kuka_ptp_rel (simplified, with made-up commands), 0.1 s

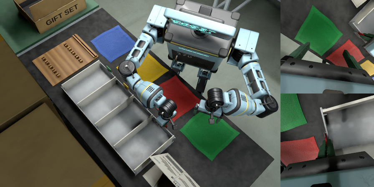R joints 107 13 -84 83 82 -94 6, 525 -26 70, 0 0 -100, 89 -46 0, 4. L joints 107 35 -61 107 91 -115 70, 469 171 207, 0 0 -100, 0 -100 0, 110. Torso joints 424. Base. Camera 1140 69 1479, -46 -18 -87, -36 93 0

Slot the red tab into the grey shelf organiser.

R: PTP_REL {A1 0.02, A2 0.04, A3 -0.01, A4 0.13, A5 -0.05, A6 0.00, A7 0.07}
R: GRIP(22.0)
